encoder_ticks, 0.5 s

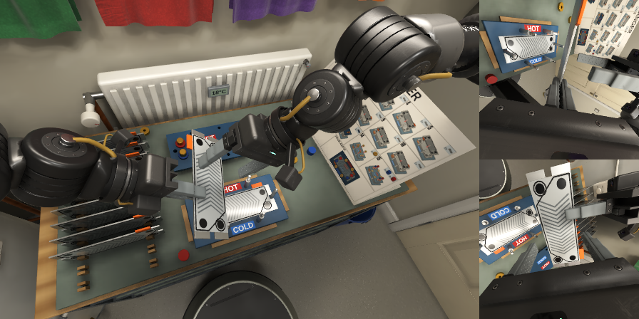R joints 87 28 -89 124 -54 -11 11, 443 -7 257, 11 60 -79, 13 78 61, 88. L joints 83 42 -97 120 -36 12 156, 413 56 238, -16 -77 -62, -13 -61 78, 3. Torso joints 810. Base. Camera 268 73 638, 42 -25 -87, -32 -94 12
3042,2367,1038,3454,1429,1922,2172,88,2995,2530,944,3411,1642,2190,3824,3,810,0,0,2048

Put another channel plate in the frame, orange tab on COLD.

3036,2360,1036,3447,1430,1912,2177,88,2988,2532,948,3416,1652,2177,3834,0,810,0,0,2048
